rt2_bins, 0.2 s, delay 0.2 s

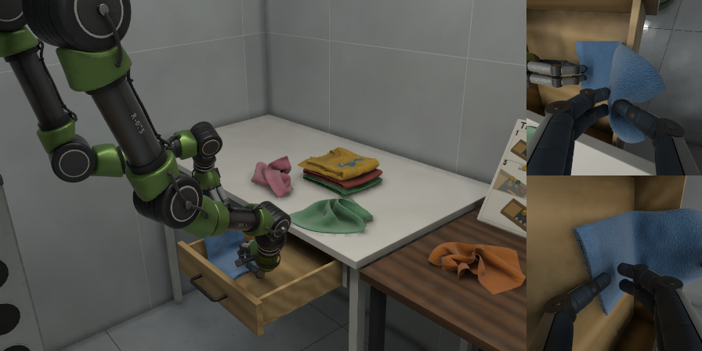R 509 6 700, 9 81 -58, 0 58 81, 8, tips 0 -13 145, 12 13 147, -12 13 146. L 505 128 797, 8 -33 -94, 0 94 -33, 3, tips 0 8 142, 12 -13 146, -12 -12 146. Base. Camera -199 -1039 1479, 55 74 -38, 79 -61 -5

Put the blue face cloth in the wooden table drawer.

0 128 128 128 128 128 128 220 128 128 128 128 128 128 128 128 128 128 125 125 135 127 128 255 128 128 128 128 128 128 128 128 128 128 128 128
